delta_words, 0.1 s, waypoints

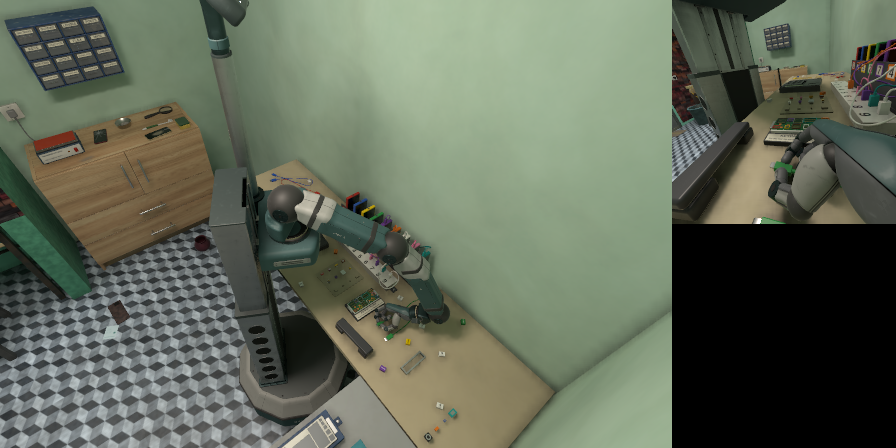R 180 1238 641, -65 66 -38, -51 0 86, 1, tips 19 36 105, 19 59 107, 6 45 63. Base. Camera 1249, 1 73 69, 100 -1 0

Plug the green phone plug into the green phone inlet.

R right 0 tipaway 0 close 1t500516491i502484491m500500500 B500500500
